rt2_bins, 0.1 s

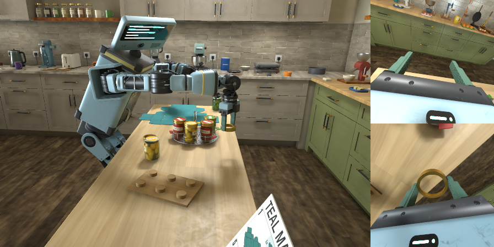R 661 -350 144, 0 0 -100, 52 85 0, 71. L 590 279 251, 96 2 -27, 2 -100 0, 94. Base. Camera 599 -1535 553, -11 94 -32, 99 12 1

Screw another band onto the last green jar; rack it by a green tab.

0 128 128 128 128 128 128 122 128 128 128 128 128 128 37 127 142 138
